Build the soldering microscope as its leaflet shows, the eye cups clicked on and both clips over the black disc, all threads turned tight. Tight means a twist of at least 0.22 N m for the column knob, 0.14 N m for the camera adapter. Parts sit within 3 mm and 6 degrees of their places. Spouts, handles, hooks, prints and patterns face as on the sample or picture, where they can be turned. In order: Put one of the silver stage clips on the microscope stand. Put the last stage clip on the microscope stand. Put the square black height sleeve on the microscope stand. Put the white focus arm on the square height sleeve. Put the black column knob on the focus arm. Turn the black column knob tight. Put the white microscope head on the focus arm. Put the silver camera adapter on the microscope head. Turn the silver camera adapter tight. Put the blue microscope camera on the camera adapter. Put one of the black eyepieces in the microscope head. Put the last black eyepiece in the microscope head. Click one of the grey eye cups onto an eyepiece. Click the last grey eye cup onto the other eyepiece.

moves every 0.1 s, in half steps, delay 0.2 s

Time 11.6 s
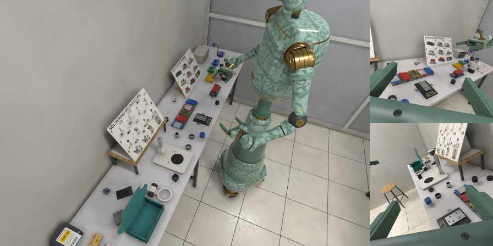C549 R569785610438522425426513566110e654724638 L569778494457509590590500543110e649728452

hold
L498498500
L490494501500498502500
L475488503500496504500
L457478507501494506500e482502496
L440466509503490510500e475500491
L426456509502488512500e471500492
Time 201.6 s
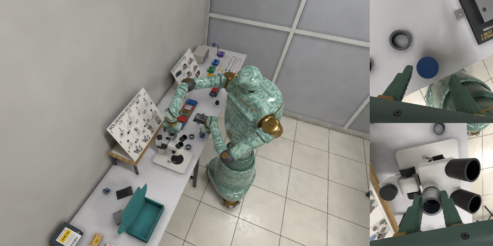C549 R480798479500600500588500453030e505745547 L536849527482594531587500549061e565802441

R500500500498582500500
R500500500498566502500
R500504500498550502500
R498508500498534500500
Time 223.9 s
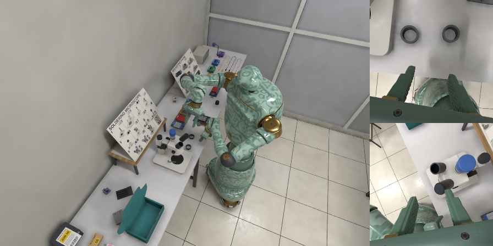C549 R506767476479593471420500560046e503744557 L530842509470594517549500587054e562790429

B487483478
B483478471
B479474465
B476471461
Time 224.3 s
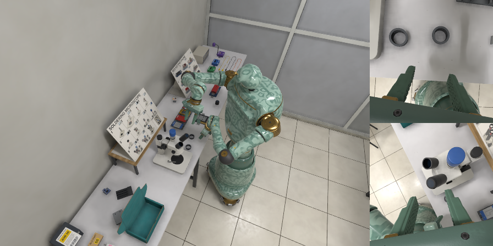C549 R506767486477593472423500563046e506744567 L531842517471594518553500585054e560790437

B472467456
B470464451
B469463449
B468462448
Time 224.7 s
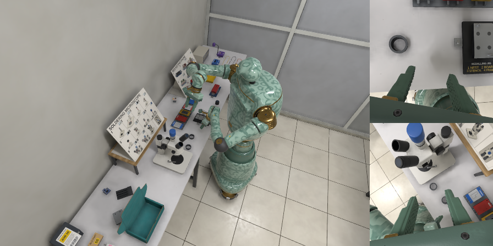C549 R507767515474593475431500572046e517744596 L536842543473594522563500578054e555790460

B468461447
B468462448
B469464450
B471465453
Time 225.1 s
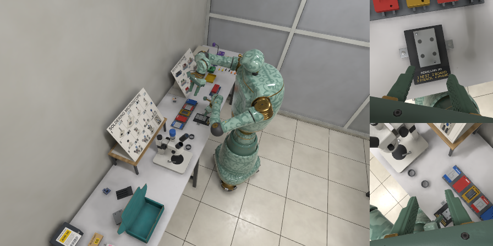C549 R514767554471593480443500582046e537744631 L548842577477594526574500567054e553790491

B474468457
B478473463
B481477469
B485481475
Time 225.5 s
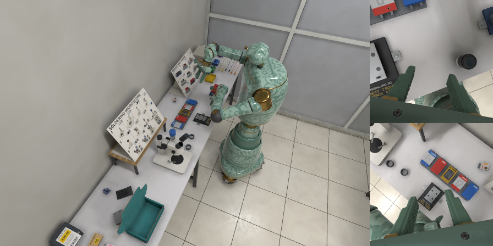C549 R527767588468593484456500590046e560744661 L563842606481594528583500555054e555790520

B489486482
B494492489
hold
hold
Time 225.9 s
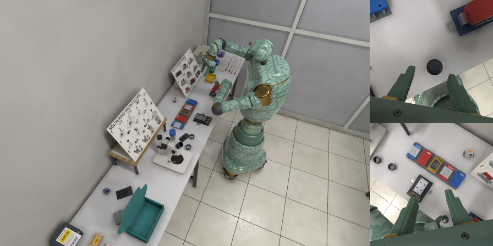C549 R535767605467593486463500593046e574744675 L573842620483594530587500549054e559790535

hold
hold
hold
hold
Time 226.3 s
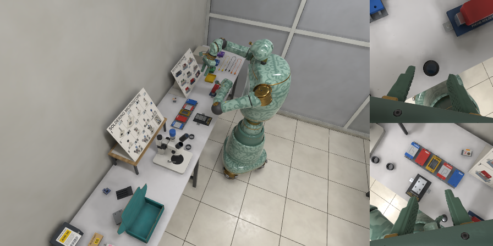C549 R536767606467593487464500593046e575744676 L573842621483594530588500548054e559790536

hold
L502510498
L504522497500498500500
L507530495500496500500
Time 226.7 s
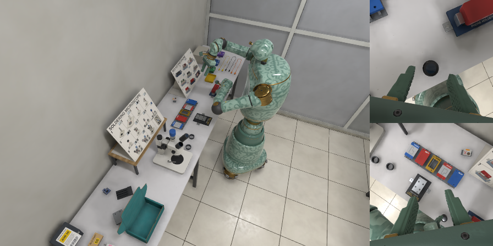C549 R536767606467593487464500593046e575744676 L573842621483594530588500548054e559790536

L507534493500496500500
L505520495
L502506498
hold
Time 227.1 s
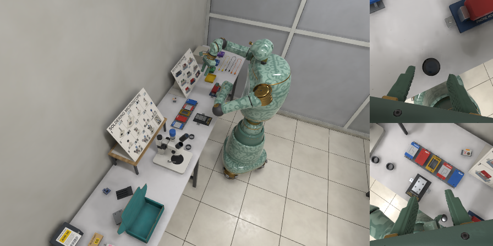C549 R536767606467593487464500593046e575744676 L574848620483594530587500550054e561794535

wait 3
L502498500
hold
hold
L500506504
L499516506
L495532509
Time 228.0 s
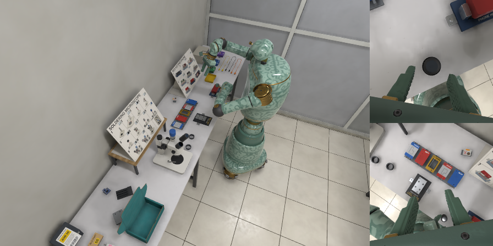C549 R536767606467593487464500593046e575744676 L575849620483594530587500550054e561795535

L492542515
L492540515
L495532511
L499518506
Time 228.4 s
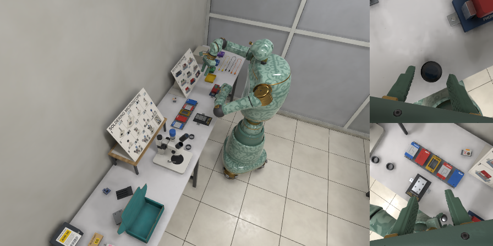C549 R536767606467593487464500593046e575744676 L573856622483594529587500550054e563798537

hold
hold
L500498498502498500460
L500498500500498500460
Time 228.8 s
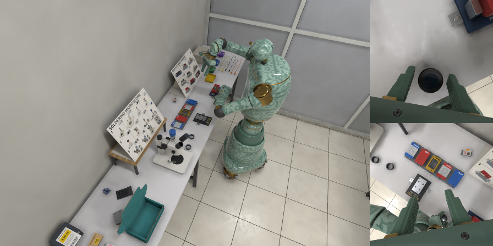C549 R536767606467593487464500593046e575744676 L573860624483594529587500550054e564800538

L500500500500500500460
L500500500500500500490
L500500498500500500490
L502500500500500500490
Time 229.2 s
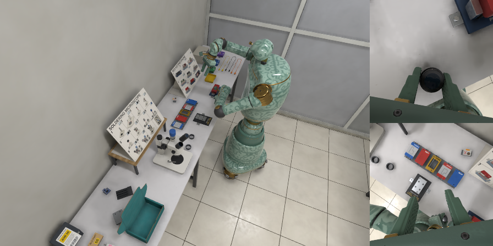C549 R536767606467593487464500593046e575744676 L573860624482594530586500551034e564800538

hold
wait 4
L500482498
L500464498
L495454489500498500500
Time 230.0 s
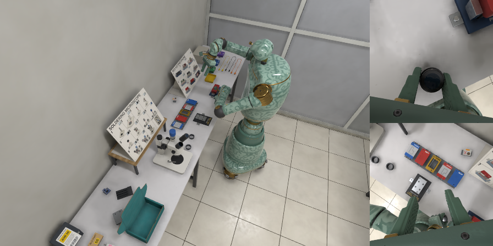C549 R536767606467593487464500593046e575744676 L573860623483594530586500551034e564800538

L491450479500492498500
L483454458502484496500
L473460438502478496500e488482438
L466458419503472494500
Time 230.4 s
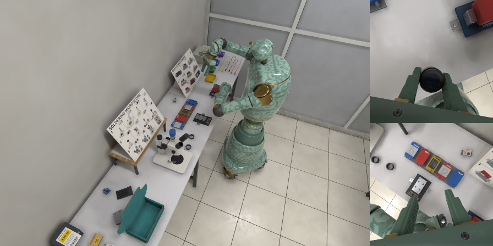C549 R536767606467593487464500593046e575744676 L571850620482594530584499554034e561795536

L459452404503466494500
L458448400505464495500
L456448400505464493500
L456446398505464493500
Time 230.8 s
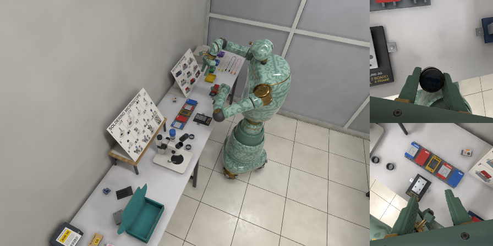C549 R536767606467593487464500593046e575744676 L563840601479594529570494572034e559789518

L456446398505464495500
L456446398506464497500
L456448400506464497500
L454448398506462497500
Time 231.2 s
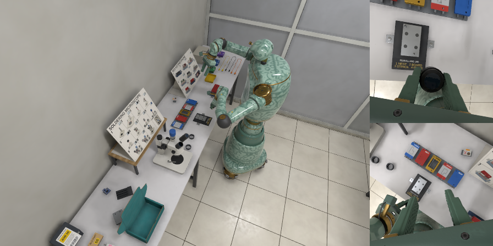C549 R536767606467593487464500593046e575744676 L554828579476593527547487587034e563779495

L456448398506462497500
L456446400506464497500
L454446398508464499500
L454446400508464499500
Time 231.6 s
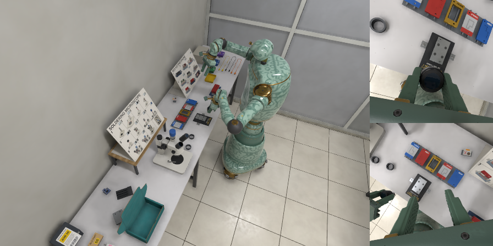C549 R536767606467593487464500593046e575744676 L544816556470592525521480596034e575769474

L454446400506464499500
L454446398506464501500
L454446400508464501500
L456446400508464501500
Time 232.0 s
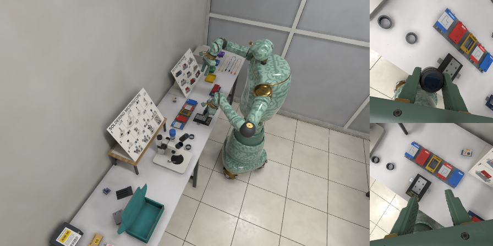C549 R536767606467593487464500593046e575744676 L534804534465591522494474596034e591761462

L454446398508462503500
L454446400506464503500
L454446398506464503500
L456446398505462505500
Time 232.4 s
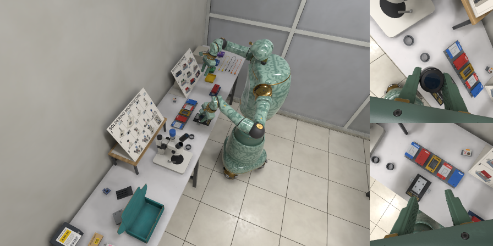C549 R536767606467593487464500593046e575744676 L525792511458589518469467589034e602757457

L456446398505462505500
L456444400505464507500
L454444398505464507500
L456450402505464507500
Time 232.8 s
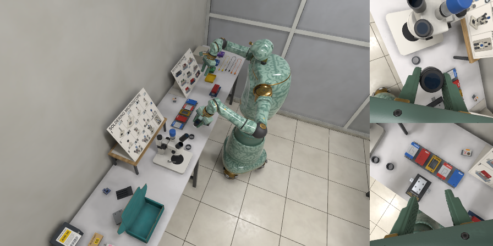C549 R536767606467593487464500593046e575744676 L515780488452587510447462575034e605755456

L459460410503466506500
L469488428503466506500
L478520449503468506500
L488554470501468506500
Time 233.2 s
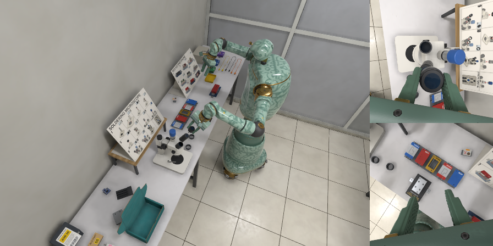C549 R536767606467593487464500593046e575744676 L506771467447585501431456557034e601754457

L494578487501470506500
L498576498501476506500
L502562500501482506500
L502534500502490502500
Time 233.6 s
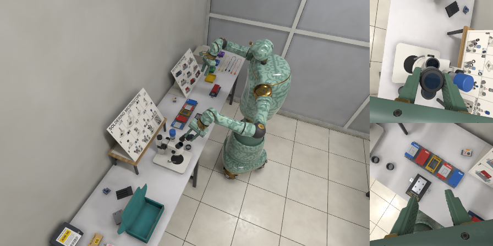C549 R536767606467593487464500593046e575744676 L504784461444582490421452539034e603756456

L502510500
hold
hold
hold
L492500501
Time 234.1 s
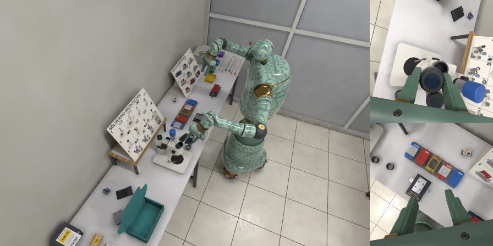C549 R536767606467593487464500593046e575744676 L504790461444582487420450533034e605757455

L482502500502500502500
L470504500
L462506499502500502500e470498510
L470506500e479496509
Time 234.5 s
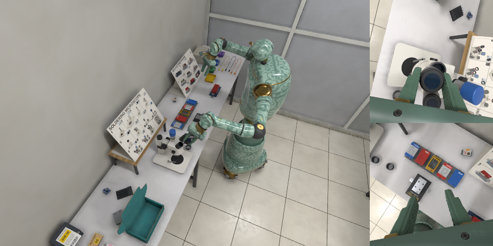C549 R536767606467593487464500593046e575744676 L501791461443581487420450533034e603758456

L484506502500500502500e485502506
L492512503
L492516503
L491518505
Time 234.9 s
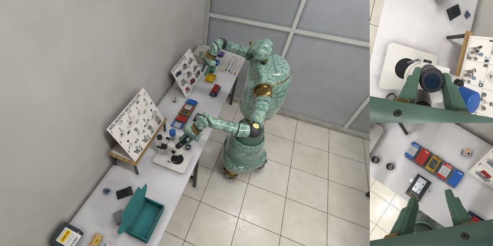C549 R536767606467593487464500593046e575744676 L495793461443581488421449532034e598758458

L491518507
L491516505
L494512503
hold
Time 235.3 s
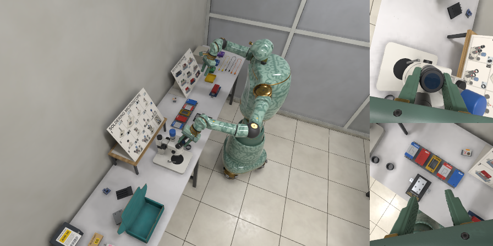C549 R536767606467593487464500593046e575744676 L493797462443581488421449532034e596759459

hold
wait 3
L500500500500500500511
hold
hold
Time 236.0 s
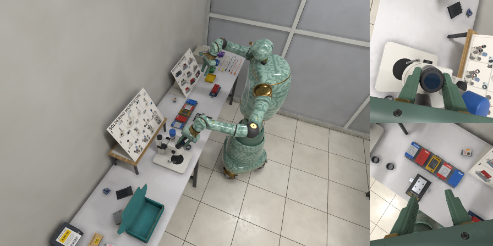C549 R536767606467593487464500593046e575744676 L492798462443581488421449532034e595759459

hold
L506490501
L516476502
L528462503500502500500
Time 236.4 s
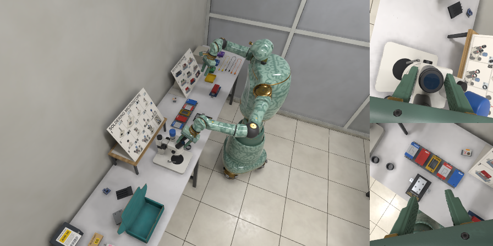C549 R536767606467593487464500593046e575744676 L492798462443581488421449532045e595759460

L540452505500506498500
L549448510499510496518
L556452519497516494500
L561460528495522491500
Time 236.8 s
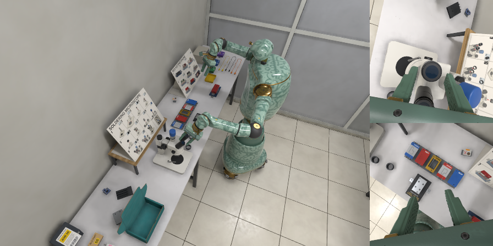C549 R536767606467593487464500593046e575744676 L498791463443581489421449534045e600757457

L562470534493526489500
L553494543492530487500
L536526553491530489500
L518558563491530489500
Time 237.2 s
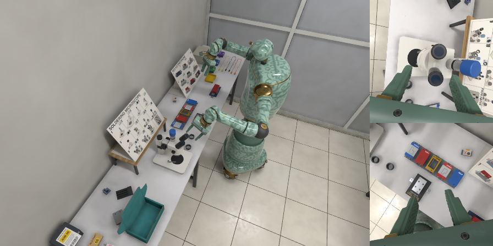C549 R536767606467593487464500593046e575744676 L510782469446584494425455548063e607755455

L510580570491532489500
L505592575489534489500
L505596575489536491500
L505596575487536492500
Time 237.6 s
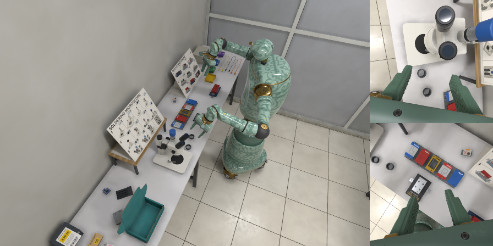C549 R536767606467593487464500593046e575744676 L515793482452588499435465567063e607756455

L503594575487534492500
L503594575487532492500
L503596575487534494500e448528528
L503594573486534496500e450532532
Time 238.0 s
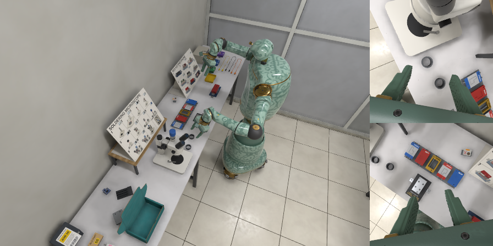C549 R536767606467593487464500593046e575744676 L515815498459591502453477585063e598761458

L503590573486534498500
L503590573486532498500
L502586569486532498500
L501576559488528501500
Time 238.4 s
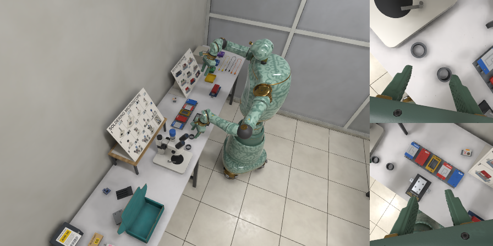C549 R536767606467593487464500593046e575744676 L515836515463593502476489597063e587770465

L502562549490522501500
L502540532494514501500
L500516514
L502502502500502500500
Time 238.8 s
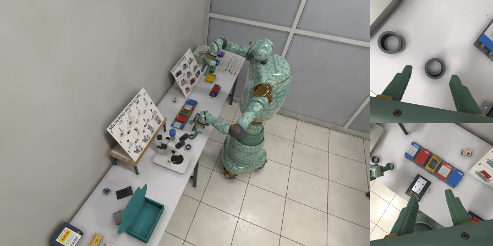C549 R536767606467593487464500593046e575744676 L515853528464593500497499600063e578779475

hold
hold
L498504500
L494512499
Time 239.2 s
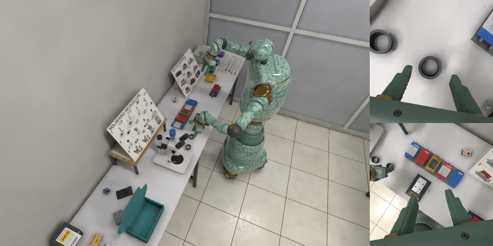C549 R536767606467593487464500593046e575744676 L515856530464593500500500600063e578781476

L492522497
L490530497
L490532499
L490526499
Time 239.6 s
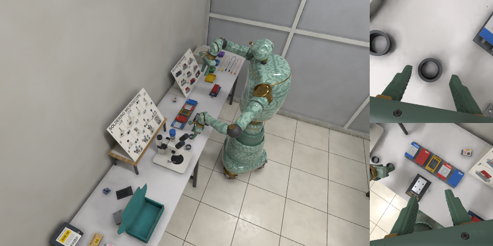C549 R536767606467593487464500593046e575744676 L514859530464593500500500600063e577782477

L496514500
hold
L500498500
hold
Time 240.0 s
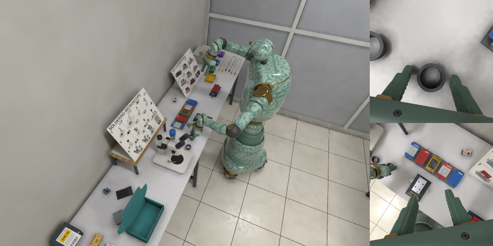C549 R536767606467593487464500593046e575744676 L512864529464593500500500600063e576785480

L500498500500500502460
L502498500500500502460
L502498500500500500460
L500500500500500500490
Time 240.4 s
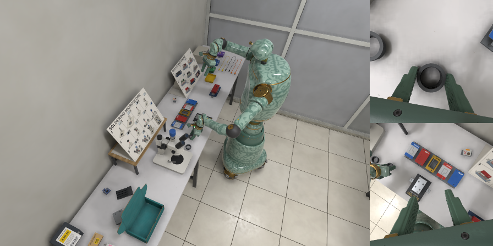C549 R536767606467593487464500593046e575744676 L512864529464593500500500600044e576785480

L500500500500500500490
L502498500500500500490
hold
hold
L500500500
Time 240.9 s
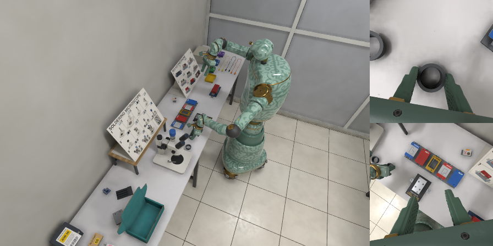C549 R536767606467593487464500593046e575744676 L512864529464593500500500600043e576785479

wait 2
L502482500
L502464498
L501448492502496500500
L504442486504492499500
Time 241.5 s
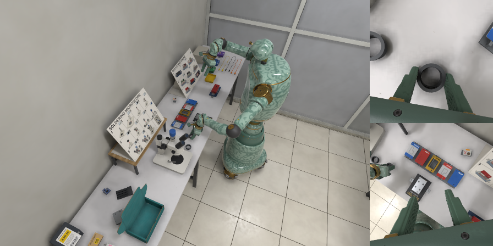C549 R536767606467593487464500593046e575744676 L512862529463593500500500600043e577784479

L507436475506484499500
L511432463510476501500
L512420451514470502500
L513406441516464502500
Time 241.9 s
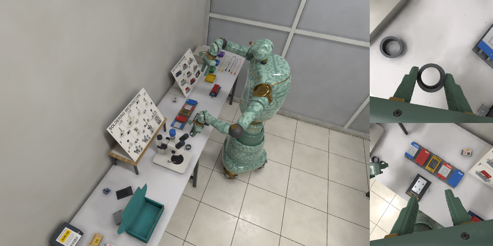C549 R536767606467593487464500593046e575744676 L513848525463593501491496599043e579778474

L516400437516462504500
L516400437516462504500
L514398435515462506500
L512398435515462508500
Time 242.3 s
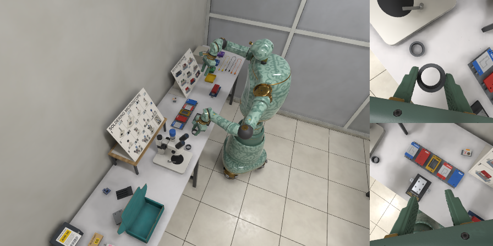C549 R536767606467593487464500593046e575744676 L517828512460592501465483592043e589768464

L512396435515460508500
L512398435515460510500
L512400437513462512500
L509408441511464509500
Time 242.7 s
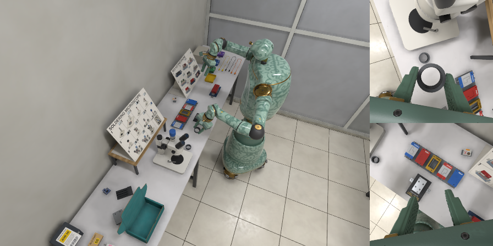C549 R536767606467593487464500593046e575744676 L520805498454589500442470575043e602759457

L499426445509468509500
L484446452507470511500
L459472457507470511500
L440494462507472511500
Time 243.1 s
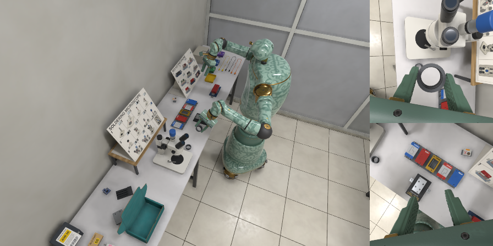C549 R536767606467593487464500593046e575744676 L521787485448585494427459555043e611755454

L439508470505476511500
L450510478503482508500
L473506489499490506500
L492502497
